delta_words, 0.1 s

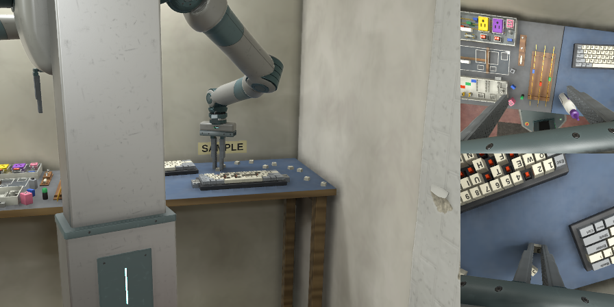R -45 515 1918, 0 100 0, -96 0 26, 16. L -547 261 1703, 0 100 0, 89 0 46, 128. Base. Camera 1334, 0 24 97, 100 0 0

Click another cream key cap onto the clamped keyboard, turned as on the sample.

R up 10 near 1 close 6 L right 0 B500500500
